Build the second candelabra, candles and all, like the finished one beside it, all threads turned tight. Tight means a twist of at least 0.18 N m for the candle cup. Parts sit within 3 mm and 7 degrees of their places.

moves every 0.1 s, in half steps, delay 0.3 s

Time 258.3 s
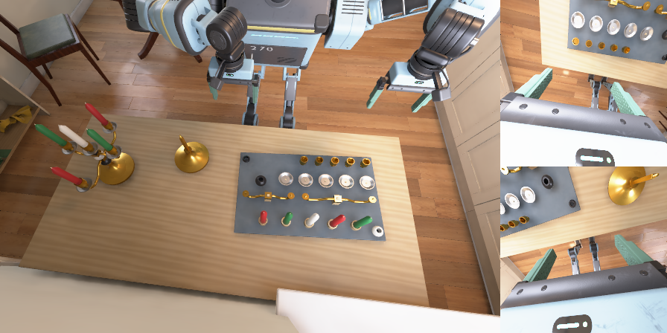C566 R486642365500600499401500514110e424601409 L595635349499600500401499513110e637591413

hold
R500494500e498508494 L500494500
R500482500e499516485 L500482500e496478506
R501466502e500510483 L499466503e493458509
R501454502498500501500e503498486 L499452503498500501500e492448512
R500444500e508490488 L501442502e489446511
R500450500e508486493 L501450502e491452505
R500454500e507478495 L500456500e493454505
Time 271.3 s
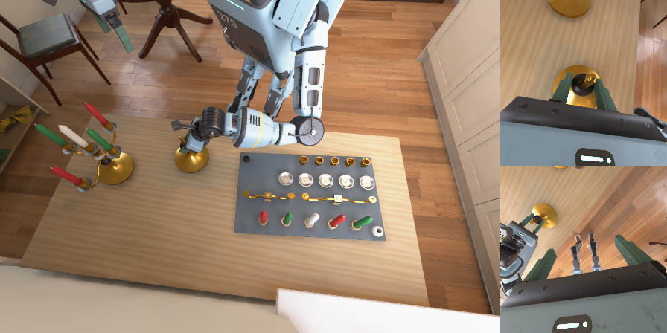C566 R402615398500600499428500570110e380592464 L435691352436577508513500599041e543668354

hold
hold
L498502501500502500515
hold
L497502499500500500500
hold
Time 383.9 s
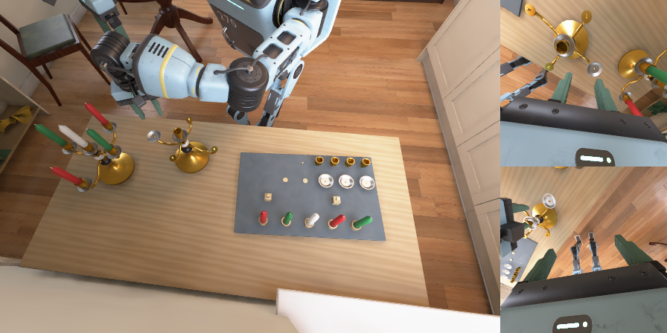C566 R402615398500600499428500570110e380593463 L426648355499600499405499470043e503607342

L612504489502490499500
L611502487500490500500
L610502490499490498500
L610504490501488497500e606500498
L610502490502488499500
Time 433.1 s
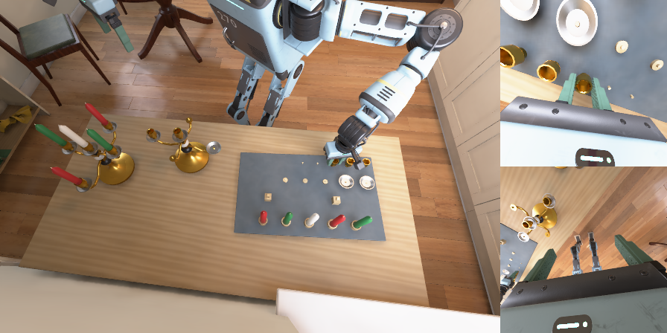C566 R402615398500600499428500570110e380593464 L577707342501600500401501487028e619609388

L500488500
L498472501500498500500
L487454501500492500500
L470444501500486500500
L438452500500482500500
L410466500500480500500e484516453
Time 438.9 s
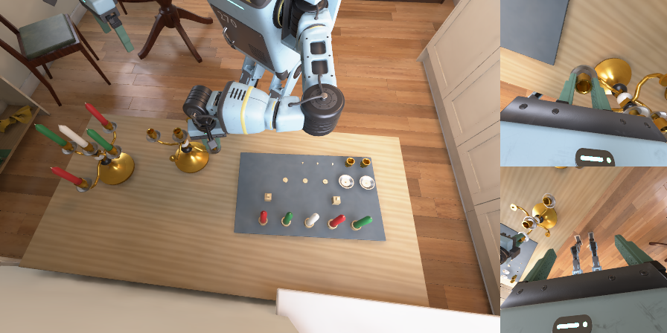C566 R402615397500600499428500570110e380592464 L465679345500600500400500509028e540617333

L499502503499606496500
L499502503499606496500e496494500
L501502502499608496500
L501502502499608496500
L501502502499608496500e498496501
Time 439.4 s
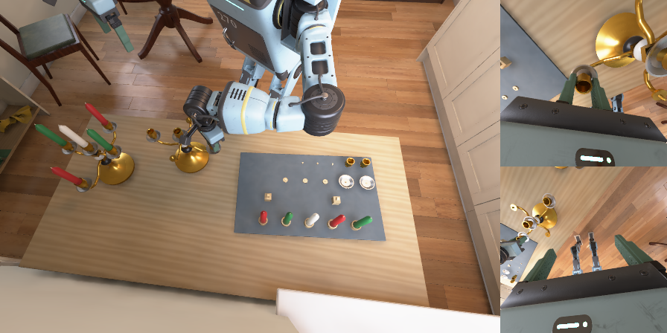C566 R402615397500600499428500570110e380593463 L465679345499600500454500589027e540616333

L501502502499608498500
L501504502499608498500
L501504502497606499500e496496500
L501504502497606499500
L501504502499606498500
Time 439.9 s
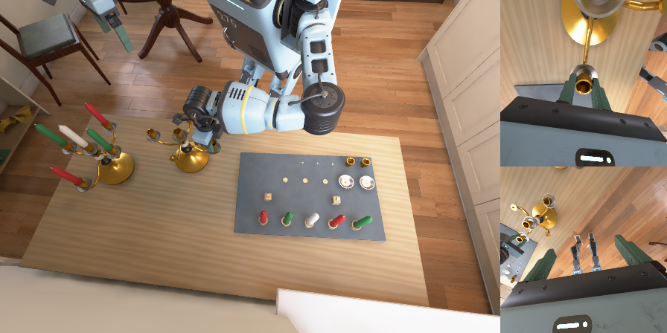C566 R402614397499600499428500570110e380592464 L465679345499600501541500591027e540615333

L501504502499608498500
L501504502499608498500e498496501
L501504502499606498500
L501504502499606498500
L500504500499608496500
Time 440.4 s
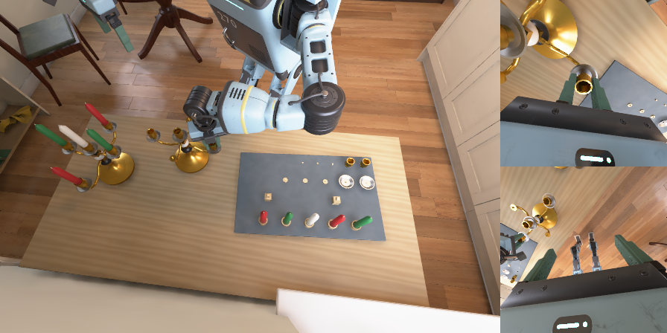C566 R402615398500600499428500570110e380593463 L465679345499600500599501515027e540615333

L500504500499608496500e496496500
L500504500499606496500
L500502500499606496500
L500502500499600496500
L500502500499562498500
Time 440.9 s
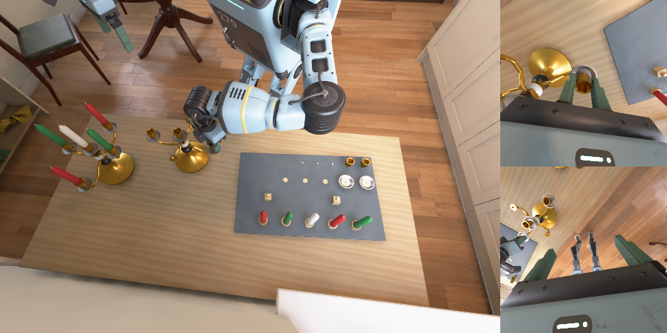C566 R402615398500600499428500570110e380593463 L465679345499600501558501419027e540614333

L500502500499522498500
hold
hold
L500504500498456501510e500494500
L500504500498410501500
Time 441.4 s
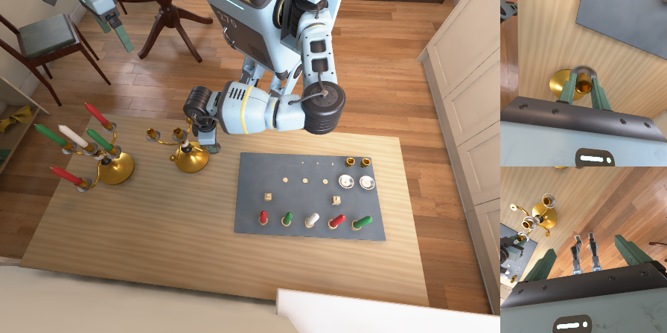C566 R402615398500600499428500570110e380593464 L465680345500600501504501400027e540614333

L500504500500390500500
L500504500500388500500e497502499
L500504500498390501500
L500504500499390503500
L500504500499388503500e498500501
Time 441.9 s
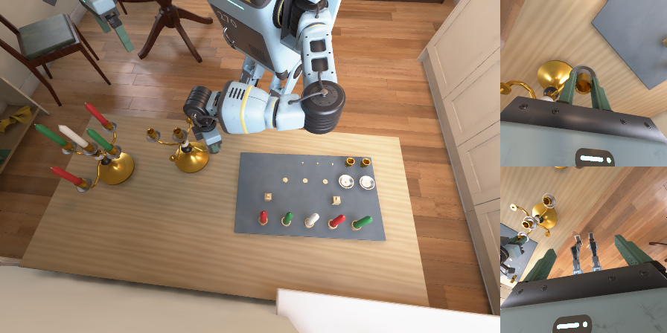C566 R402615398500600499428500570110e380592464 L465680345500600501553501415027e540614333

L500500500501390502500
L500498500501392502500
L500500500501392502500e500502500
L500500500501392502500
L500500500501392502500
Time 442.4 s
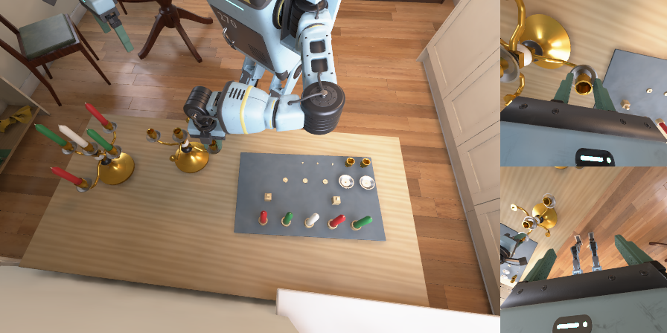C566 R402614397500600499428500570110e380593463 L465680345499600500600501502037e540614333

L500500500500390500500e498500501
L500500500500390500500
L500500500499392503500
L502502499499392503500e500500500
L500500500501392502500
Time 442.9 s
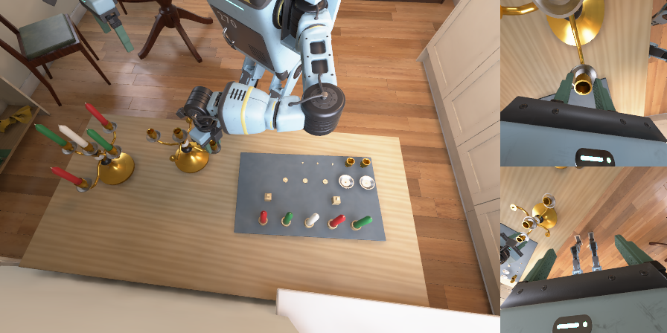C566 R402615397500600499428500570110e380593463 L465680345500600500551500586037e540615333

L500498500501392502500
L500500500501392502500e500502500
L500500500501390502500
L500500500501390502500
L500500500501392502500e502500499
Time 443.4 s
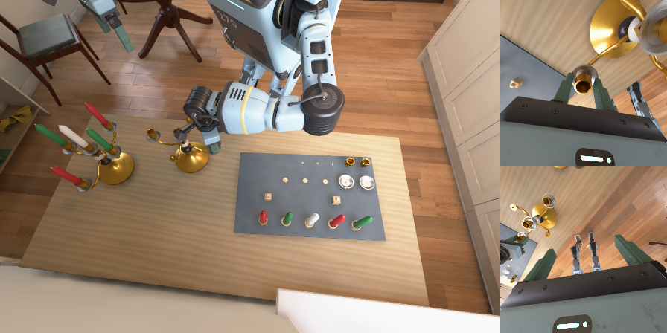C566 R402615398500600499428500570110e380592464 L465680345500600500454500589037e540616333

L500500500501392502500
L500500500499392503500
L500500500499392503500e500502500
L500500500501392502500
L500500500501392502500
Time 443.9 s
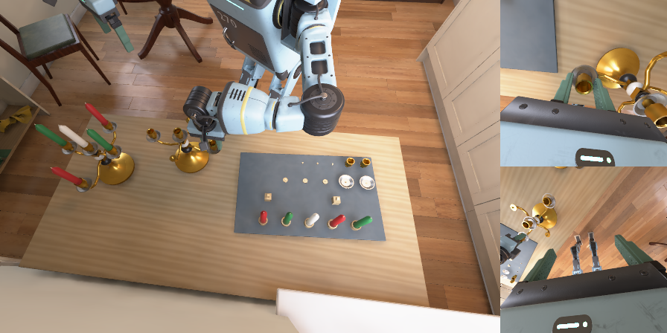C566 R402615398500600499428500570110e380593463 L465680345500600500400500497037e540617333

L500502500501400502500e500500500
L500500500500436500500
L500498500500476500500
L500500500
hold
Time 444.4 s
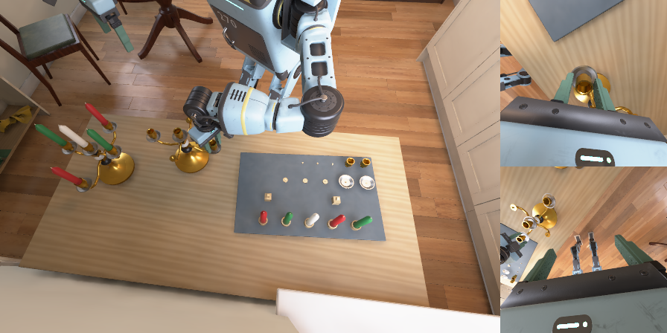C566 R402615397500600499428500570110e380593463 L465680345500600500439500420037e540617333

L500500500500508500480
L500500500500546500500
L500500500499586498500
L500500500499606498500e498496501
L500500500499608498500
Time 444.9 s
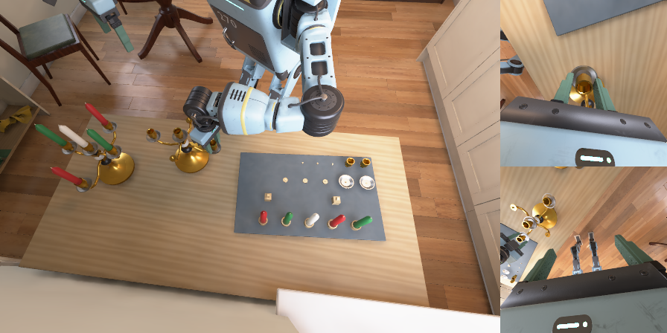C566 R402615397500600499428500570110e380593463 L465680345500600500443500418029e540617333

L500502500499608498500
L500502500499610498500e496496500
L500502500499610496500
L500502500499608496500
L500502500499608496500
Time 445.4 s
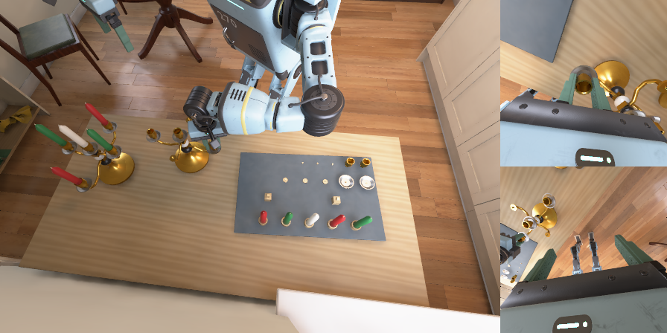C566 R402615398500600499428500570110e380593463 L465680345499600500400499501027e540616333

L500502500499610496500e496492500
L500502500499610496500
L500502500499608496500
L500502500499608496500
L500502500497610497500e496494500
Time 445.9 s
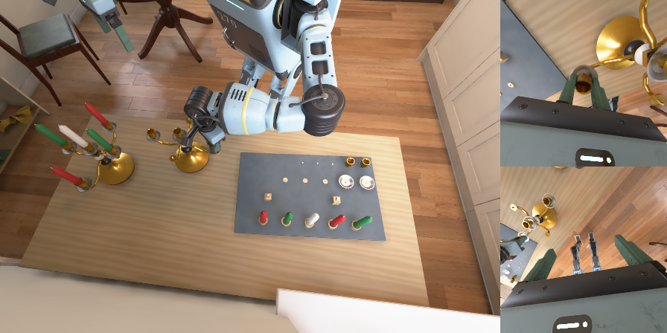C566 R402615397500600499428500570110e380593463 L465680345499600500449499586027e541616333

L500502500497610497500
L500502500497608497500
L500502500497608497500
L500502500497610499500e498494501
L500502500497610499500
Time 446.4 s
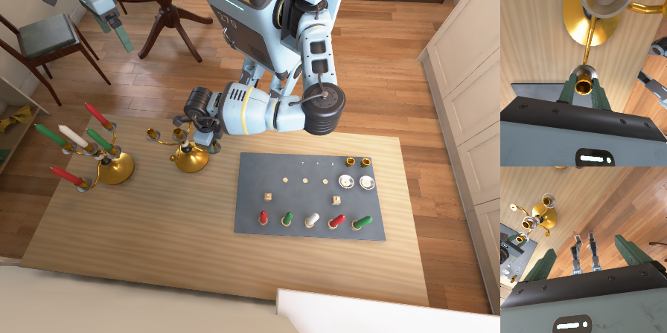C566 R402615398500600499428500570110e380593463 L465680345499600501537499593027e540615333

L500502500497608499500
L500502500499608498500
L500502500499608498500e496494500
L500502500499608498500
L500502500499610498500
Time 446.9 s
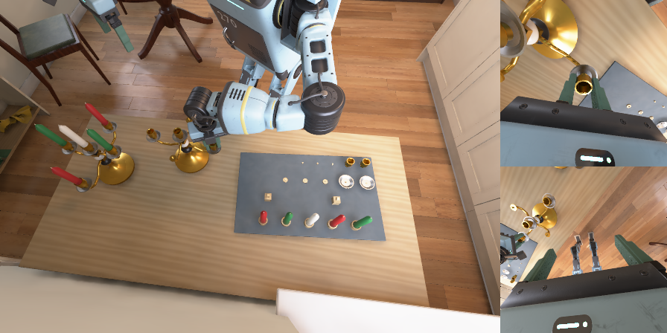C566 R402615398500600499428500570110e380593463 L465680345499600501598500517027e540615333

L500502500499610496500
L500502500499608496500e496494500
L500502500499608496500
L500502500499602496500
L500502500497564499500
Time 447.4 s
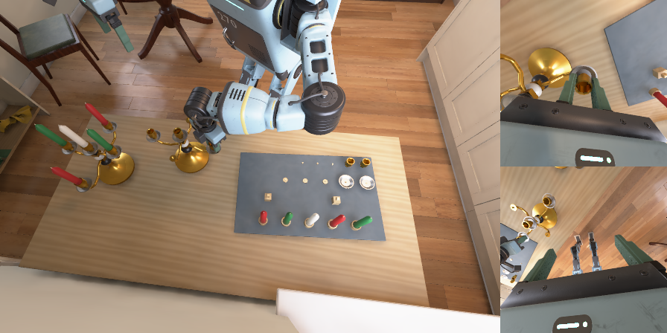C566 R402615397500600499428500570110e380593463 L465680345499600501558501419027e540614333

L500502500497524499500
hold
hold
L500502500498454501510e498496501
L500502500498408501500
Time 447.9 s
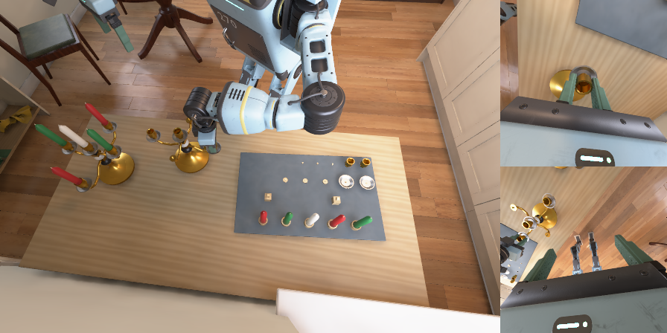C566 R402615397500600499428500570110e380593463 L465680345500600501503501400027e540614333

L500500500498390501500
L500500500500390500500e500500500
L500498500499392503500
L500498500499392503500
L500500500501390502500e500500500
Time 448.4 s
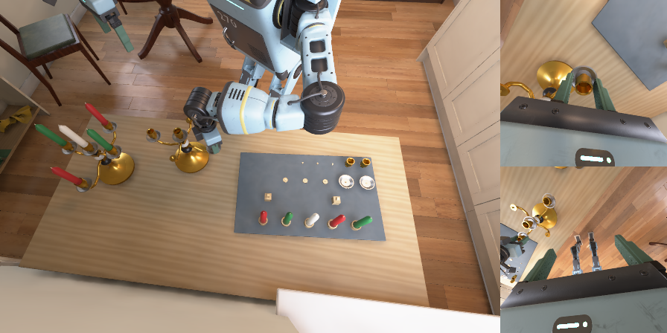C566 R402615398500600499428500570110e380593464 L465680345500600501562500421037e540614333

L499502498501390502500
L500500500501392502500
L500500500500392500500e502502499
L500500500500392500500
L500500500501392502500e500498500
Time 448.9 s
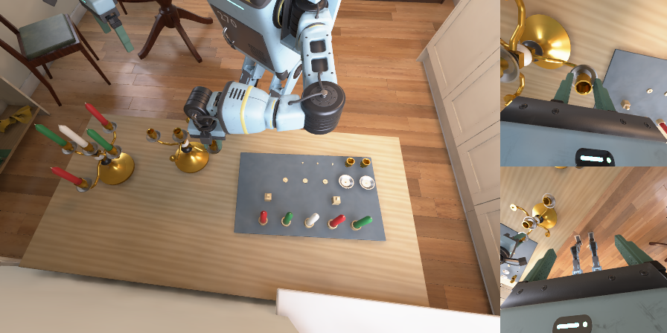C566 R402615397500600499428500570110e380592464 L465680345499600500600501502037e540614333

L500500500499390503500
L500498500499390503500
L500500500501392502500e500502500
L500500500501392502500
L500500500501392502500
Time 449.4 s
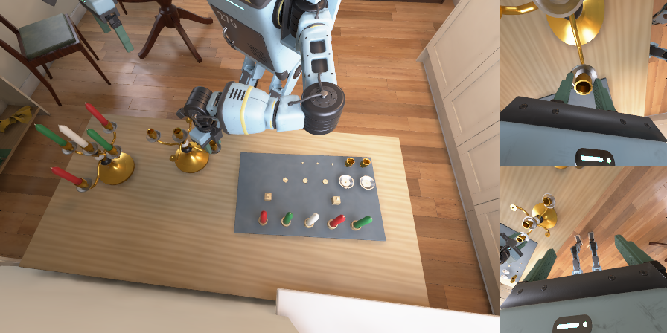C566 R402615397500600499428500570110e380592464 L465680345500600500551500586037e540615333

L500502500501392502500e500502500
L500502500501390502500
L500500500501390502500
L500500500501392502500e500500500
L500500500501392502500
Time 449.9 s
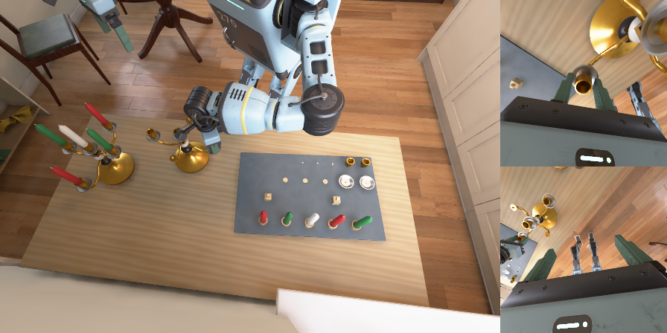C566 R402615397500600499428500570110e380592464 L465680345500600500445500584037e540616333

L500500500501392502500
L500500500501392502500e500502500
L500500500499390503500
L500500500500390500500
L500500500501392502500e500500500
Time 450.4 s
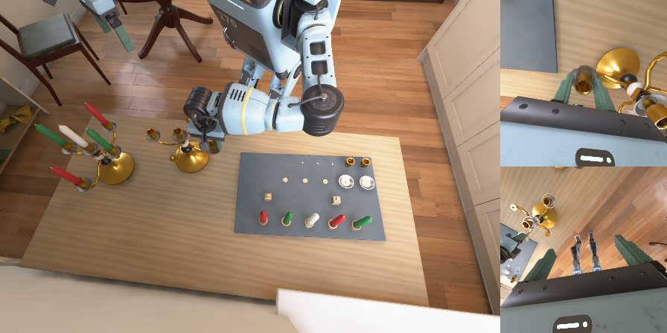C566 R402615397500600499428500570110e380593464 L465680345500600500400500497037e540617333

L500500500501400502500
L500500500500436500500
L500500500500476500500
hold
hold
